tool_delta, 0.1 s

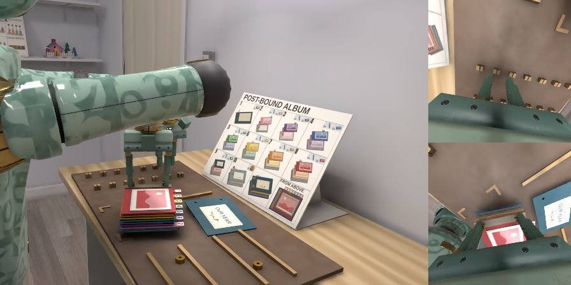R -142 315 816, 3 99 -14, 99 0 17, 74. L -127 334 1027, 1 100 0, -86 1 -51, 28. Camera 401, 1 25 97, 100 -5 0

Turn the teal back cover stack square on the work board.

R509478498497500482490 L500500500
